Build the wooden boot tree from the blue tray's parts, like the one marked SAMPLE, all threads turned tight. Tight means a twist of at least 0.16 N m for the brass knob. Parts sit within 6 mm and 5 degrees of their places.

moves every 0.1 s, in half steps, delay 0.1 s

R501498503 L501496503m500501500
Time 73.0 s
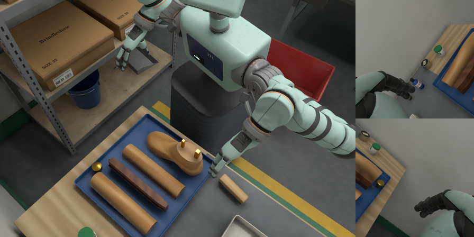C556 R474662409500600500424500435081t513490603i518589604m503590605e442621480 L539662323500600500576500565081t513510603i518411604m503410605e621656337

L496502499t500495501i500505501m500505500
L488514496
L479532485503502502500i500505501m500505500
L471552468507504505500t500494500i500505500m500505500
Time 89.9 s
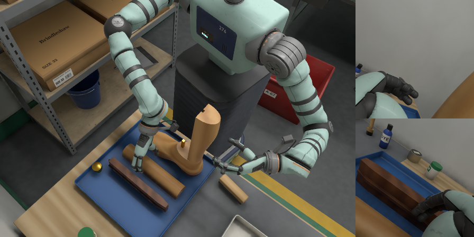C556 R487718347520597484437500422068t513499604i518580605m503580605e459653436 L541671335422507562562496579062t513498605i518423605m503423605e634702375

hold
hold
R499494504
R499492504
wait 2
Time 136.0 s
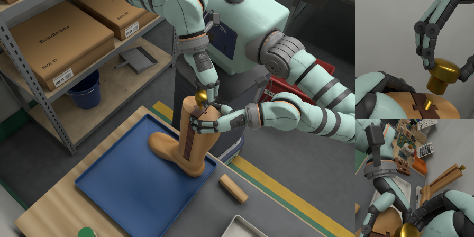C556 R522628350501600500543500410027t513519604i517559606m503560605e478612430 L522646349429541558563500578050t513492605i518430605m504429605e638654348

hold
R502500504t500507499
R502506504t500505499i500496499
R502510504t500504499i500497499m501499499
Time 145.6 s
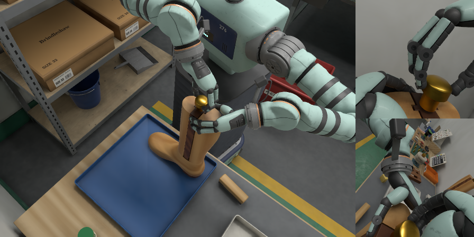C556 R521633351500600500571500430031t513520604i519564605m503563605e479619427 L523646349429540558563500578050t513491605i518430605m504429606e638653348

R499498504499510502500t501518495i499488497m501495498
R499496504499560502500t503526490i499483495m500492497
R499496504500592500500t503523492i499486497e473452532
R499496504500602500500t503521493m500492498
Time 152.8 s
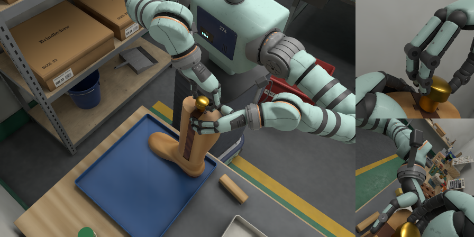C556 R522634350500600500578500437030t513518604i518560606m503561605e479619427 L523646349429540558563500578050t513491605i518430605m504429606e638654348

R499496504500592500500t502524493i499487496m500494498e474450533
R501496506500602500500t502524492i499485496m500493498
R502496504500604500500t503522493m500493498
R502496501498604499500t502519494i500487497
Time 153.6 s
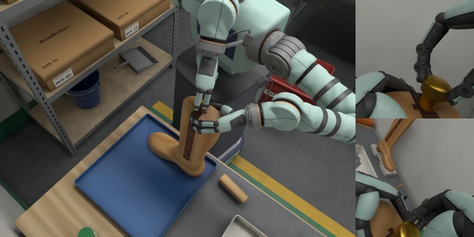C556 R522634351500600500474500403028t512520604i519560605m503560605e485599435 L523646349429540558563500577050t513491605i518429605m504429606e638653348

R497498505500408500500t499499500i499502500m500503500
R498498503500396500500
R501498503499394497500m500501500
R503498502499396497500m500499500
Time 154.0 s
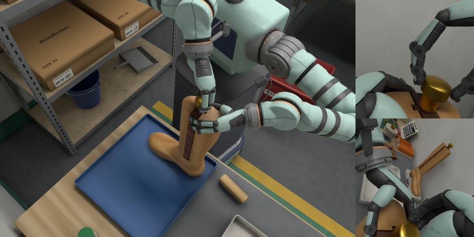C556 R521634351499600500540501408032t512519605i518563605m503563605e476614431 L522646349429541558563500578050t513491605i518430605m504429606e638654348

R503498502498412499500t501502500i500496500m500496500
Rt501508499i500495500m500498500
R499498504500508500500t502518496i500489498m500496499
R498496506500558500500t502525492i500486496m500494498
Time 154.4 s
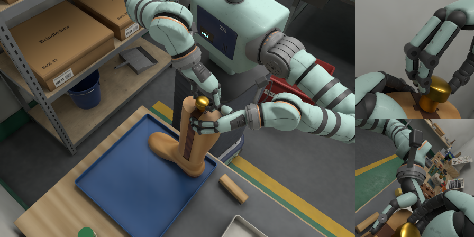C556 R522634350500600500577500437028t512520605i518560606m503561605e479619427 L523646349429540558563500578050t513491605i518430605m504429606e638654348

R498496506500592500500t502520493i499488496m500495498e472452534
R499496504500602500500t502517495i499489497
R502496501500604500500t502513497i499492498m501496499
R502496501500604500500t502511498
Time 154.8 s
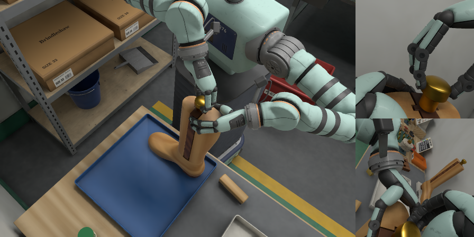C556 R522634351500600501521500402026t512522604i518560605m503560604e478605434 L522646349429541558563500577050t513491605i518429605m504429606e638654348

R501496503499590502500t501508498i500495499m500498500
R501496503497544501500t500502500i500499500m499499500
R498496503498492499500t499500500i500501500m499501500
R495496504501442498500t500499500i500502500m500502500
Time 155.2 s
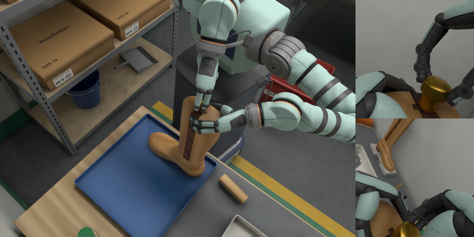C556 R523634350500600500474500404028t512520605i518560605m503561605e485599435 L523646349429540558563500577050t513491605i518429605m504429606e638653348

R497498505500408500500t500499500i500502500m500503500
R499498504500396500500t500499500i500502500
R501496503500394500500m500500499
R502498501499394497500i499500500m500498500
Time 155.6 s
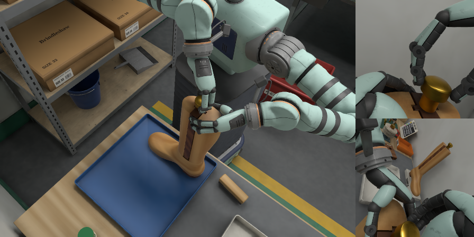C556 R522634351499600501539501408032t512519605i518563605m503563605e476614431 L522646349429541558563500578050t513491605i518430605m504429606e638654348

R502498504499408497500i500499500
R502500504498448499500i500499500m500499500
R499498504
Rt499500499
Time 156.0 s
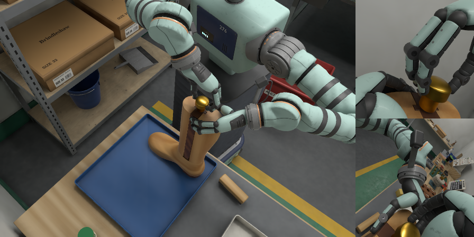C556 R522634350500600500581500441032t512518605i518562605m503561605e481619426 L523646349429540558563500578050t513491605i518430605m504429606e638654348

hold
R501498503500502500500t500502500i500496500m501497501
R502498501500508500500t501505499i499497499m501500500
R502496501500524500500t502515497i499491498m500497499
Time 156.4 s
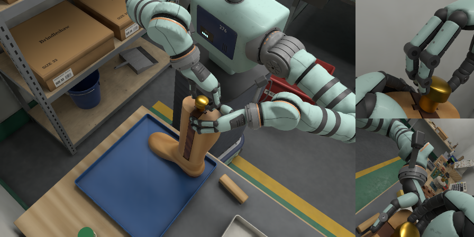C556 R522634351500600500580500441031t512518604i518562605m503561605e481619426 L522646349429541558563500578050t513491605i518430605m504429606e638654348

R502496504500560500500t503525492i499486496m500494498e471470524
R501496506500592500500t503526491i500485496m500493498
R501496506500602500500
R502496504500604500500t504523493
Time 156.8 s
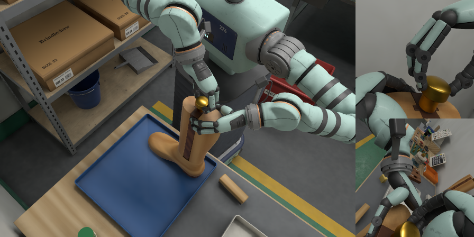C556 R522634351500600500540500408026t511521604i518559605m503560604e476609433 L522646349429541558563500577050t513491605i518430605m504429606e638654348

R502496501500604500500t504520494i499488497
R502496501498590499500t503513497i499492498m500496499
Rt500503499i500498500m500499500
R498496503500492500500t499500500i500501500m500501500
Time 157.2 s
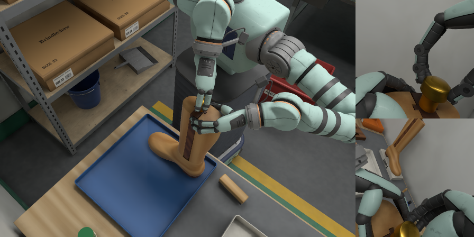C556 R522634350500600500472500404026t511521604i519559605m503560604e487597435 L523646349429540558563500577050t513491605i518430605m504429606e638653348

R495496504500442500500t500499500i500501500m500502500
R498496503500408500500t500499500i500502500m500503500
R499498504500396500500i500502500
R501498503498394499500i500501500m500501500
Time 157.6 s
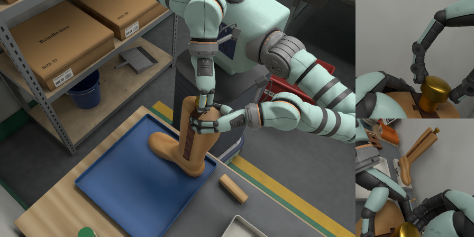C556 R522634351500600501520501402031t511518604i519561605m503562605e476609433 L522646349429541558563500578050t513491605i518430605m504429606e638653348

R503498502498394499500i500499500m500499500
R502498504500410500500t501500500i499497500m500497500
Rt502501500i499500500m500501500
R501498503501510498500t502509498i499496499m500499500
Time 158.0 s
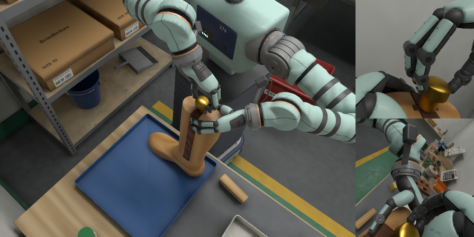C556 R522634350500600500578500438030t512518604i519561605m503561605e481618426 L523646349429540558563500578050t513491605i518430605m504429606e638654348

R499496504500560500500t502520495i499490498m500496499
R499496504500592500500t503529490i499483495m501491498
R501496506498602499500e498430535
R502496504498602499500t504526491i499483495
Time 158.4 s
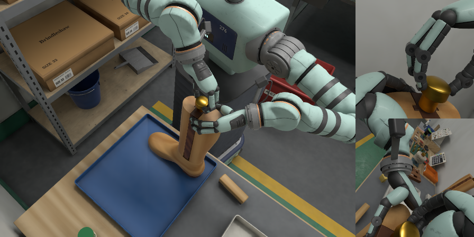C556 R522634351500600501539501408026t511521604i518559605m503560604e476609433 L522646349429541558563500578050t513491605i518429605m504429606e638654348

R503496502500604500500t505523492i499486496m500494498
R502496501500590500500t503515496i499491498m500496499
Rt501504500i500498500m500499500
R498496503500490500500t500499500i500501500m500501500
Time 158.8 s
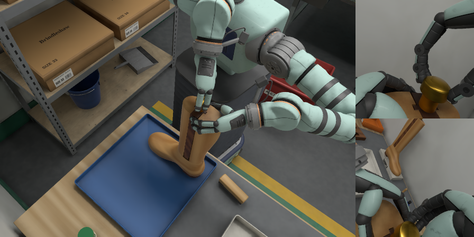C556 R522634350500600500472500404026t511521604i518560605m503560605e487597435 L523646349429540558563500577050t513491605i518429605m504429606e638654348

R495498504500440500500t500499500i500501500m500502500
R497498505500410500500t500499500i500502500m500502500
R498498503500398500500m500502500
R502498501498394499500t499500499m500501500
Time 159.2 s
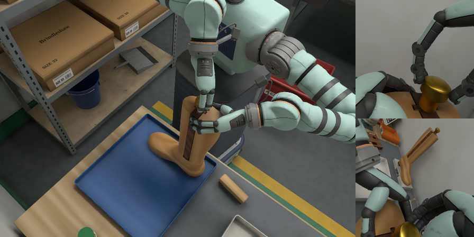C556 R522634351499600501520501402031t512519604i518562605m503562605e477609433 L522646349429541558563500578050t513491605i518430605m504429606e638654348

R503498502498394499500t499500499i500499500m500499500
R502498504500410500500t501500500i499497500m500497500
R502498504501456498500t502504500i499498500m500499500
R499498504500510500500t502514497i499493498m500497499
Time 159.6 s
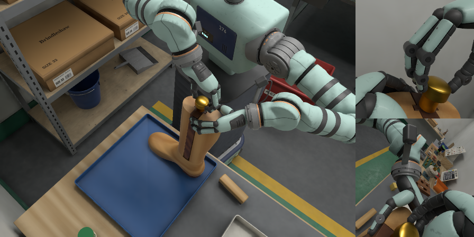C556 R522634350500600500578500438031t512518604i518560605m503561605e481618426 L523646349429540558563500578050t513491605i518430605m504429606e638654348

R498498506500560500500t503524493i499487496m500495498
R499496504500592500500t503524492i500486496m500494498e474452533
R501496503498602499500t503524492i500485496m500494498
R503496502498604499500
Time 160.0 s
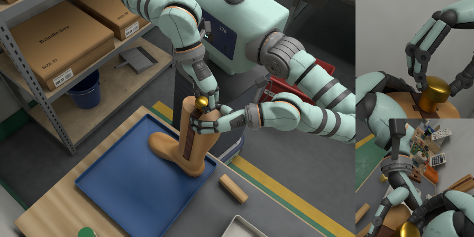C556 R522634351500600501539501408026t512521604i518559605m503560604e476609433 L522646349429541558563500577050t513491605i518429605m504429606e638654348

R503496502500604500500m500494499
R502496501500588500500t503515496i499490498m500496499
R499496502497544501500t501504500i499498500m500499500
R498496503498492499500t501499500i500501500m500501500e494502501
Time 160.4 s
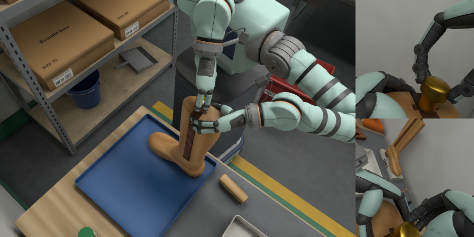C556 R523634350500600500473500404026t511521604i519559605m503560604e487597435 L523646349429540558563500577050t513491605i518429605m504429606e638654348

R495498504500442500500t501499500i500502500m500502500e456532496 Lt501462489m500516496
R497498505500408500500t500499500i500502500m500502500
R499498504500396500500
R501498503500394500500m500499500
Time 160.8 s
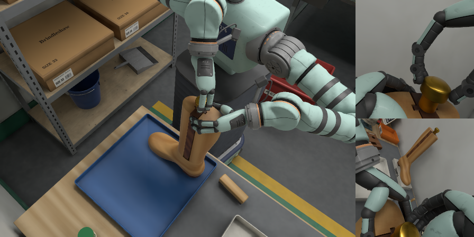C556 R522634351500600500520500402031t512518604i519561605m503562604e477608433 L522646349429541558563500578050t513492605i518430605m503429605e638653348

R502496501501394498500i500499500
R501498503499410497500t501501500i499497500m500498501
Rt501505500i499498500m500500501
R501498506500510500500t502515497i499493499m500498500
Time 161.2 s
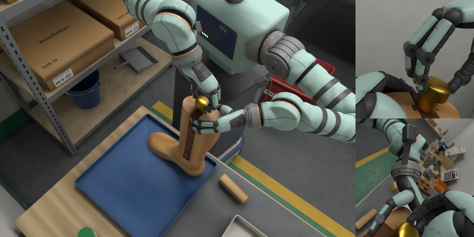C556 R522634350501600500578500438030t512518604i518560605m503560605e480618426 L523646349429540558563500578050t513492605i518430605m503429605e638654348

R499496504500560500500t503524493i499487497m501494498
R499496504500592500500t503523492i499486496
R502496504500602500500t503521494m500493498
R503496502500604500500t502517495i499489497m500494498e532422527
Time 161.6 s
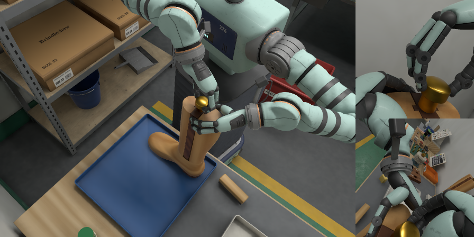C556 R522634351500600501539501408026t512521604i518560605m504560605e476609433 L522646349429541558563500577050t512491605i518430605m503429605e638654348

R502496501500604500500t502514496i500491498m500495499
R501496503497588501500t502509498i500494499m500497499
Rt501503500i500499500m500499500
R498496503500492500500t500499500i499501500m500501500
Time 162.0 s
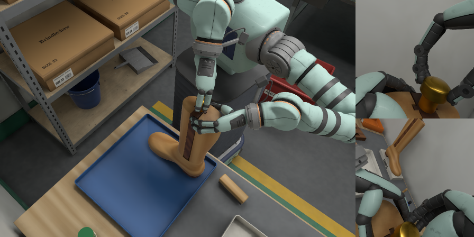C556 R522634350500600500473500404027t512520604i518560605m503560605e487597436 L523646349429540558563500577050t512491605i518430605m503429605e638653348

R496496502501442498500t500499500i499501500m500502500
R498498503500408500500t500499500i500502500m500503500
R499498504500398500500t500498500i500503500m500503500
R501496503500396500500i500502500m500501500
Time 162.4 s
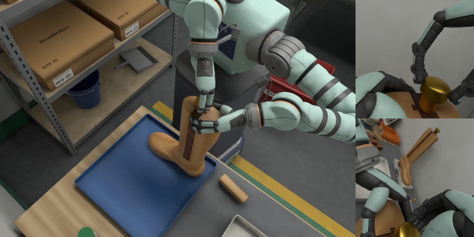C556 R522634351500600500521500402031t512518605i518562605m503562605e477609433 L522646349429541558563500578050t512492605i518430605m503429605e638653348

R502498501498394499500i500499500
R501500503499410497500t501503500i500496500m500496500
Rt501506499i500497500m500499500
R501498506499510502500t502516496i500492498m500496499
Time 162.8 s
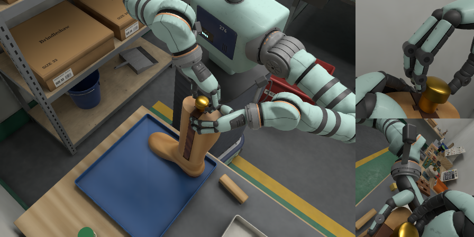C556 R522634350501600500578500438031t512518605i518561605m503561605e481619426 L523646349429540558563500578050t512492605i518430605m503429605e638654348

R501496506499558502500t502524493i499487497m501494498e472468527
R499496504500590500500
R499496504500602500500t503521494i499487497
R503496502500604500500t503519495i499488497
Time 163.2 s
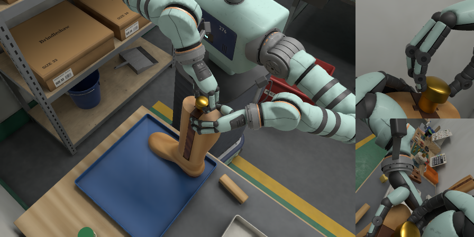C556 R522634351500600501540501408026t511521604i518560605m504560605e477608433 L522646349429541558563500578050t512491605i518430605m503429605e638654348

R504496501498606499500t503516496i500490498m500496499
R502496501498590499500t502510498i500494499m500497500
Rt501503500i500499500m500499500
R498496503500492500500t500499500i499501500m500501500
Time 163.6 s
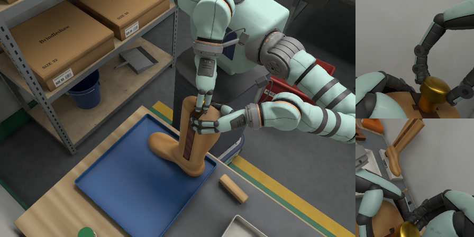C556 R523634350500600500473500404027t511521604i518560605m504560605e488596436 L523646349429540558563500577050t512491605i518430605m503429605e638654348

R495496504500442500500i499502500m500502500
R497498505500408500500t500499500i500502500m500502500
R498498503500396500500t500499500i500502500m500502500
R501496503500396500500m500501500
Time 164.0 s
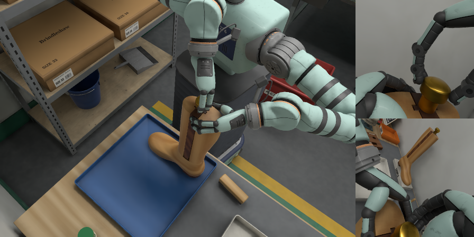C556 R522634351500600501520501402031t512518605i518562605m504562605e477608433 L522646349429541558563500578050t512492605i518430605m503429605e638654348

R503498502498396499500i500500499m500499500
R503500502499408497500i500499500
R501500503498448499500
R499498504500484500500t499500499
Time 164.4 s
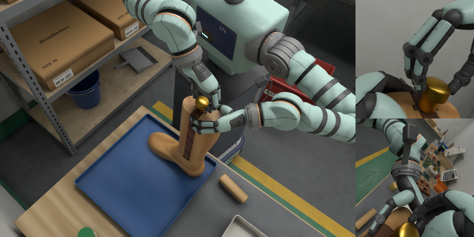C556 R522634350500600500579500439032t512517605i518562605m504562605e481618426 L523646349429540558563500578050t512492605i518430605m503429605e638654348

R498496506500498500500
hold
hold
R501498503500508500500t502503500i500496500m500497500
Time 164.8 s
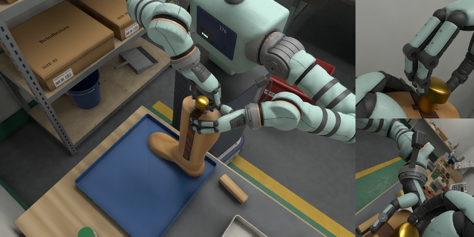C556 R522634351501600500581499441032t511517604i518562605m504561605e481618426 L522646349429541558563500578050t512492605i518430605m503429605e638654348

R501498506500520500500t502506499i500495499m500498499
R499496504500554500500t503516497i500489498m500495499
R499496504500588500500t503524493i499485496m500493498e472452534
R501496506500600500500i499485496
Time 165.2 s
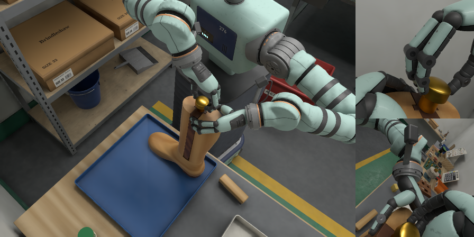C556 R522634350500600500559500420027t512520604i518559605m504559605e476613431 L522646349429540558563500577050t512491605i518430605m503429605e638654348

R502496504500602500500t503523493i499485495m500491497 Lt503462489
R502496501500604500500t503519495i499487497m500492498
R499496502498596499500t502513497i499491498m500494499
R498496503498554499500t500505499i500497500m500499500
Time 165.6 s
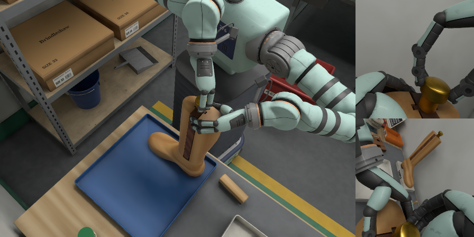C556 R522634351500600500486500401026t512520604i518559605m503559605e485597436 L523646349429540558563500577050t513491605i518430605m503429605e638653348

R498496503500502500500t499500500i500501500m500501500
R498498503500450500500t499499500i500501500m500502500
R499498504500412500500t499499500i500502500m500502500
R499496504500398500500t500499500m500503500
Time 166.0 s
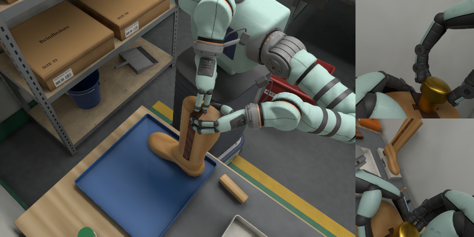C556 R522634351500600500497500400030t512519604i518561606m503561605e479603435 L523646349429540558563500577050t513492605i518430605m504429605e638653348

R499496504500396500500
R501498503501394498500m500501500
R501498503499404497500t501502500i499497500m500497500
R501500503498446499500t501505499i499495499m500498499
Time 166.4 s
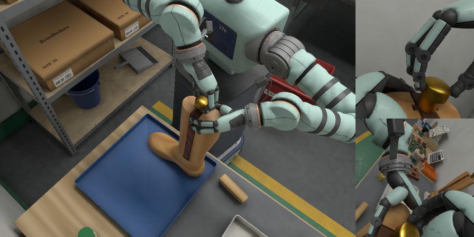C556 R522634351500600501569501428032t512518604i518562606m503563605e479618427 L522646349429540558563500578050t513492605i518430605m503429605e638654348

R501498503498498499500t502516496i499489497m501495498
R499496504500550500500t502524492i500484495m501493497e476476520
R498496506500588500500m500494499
R501496506500602500500t503522493
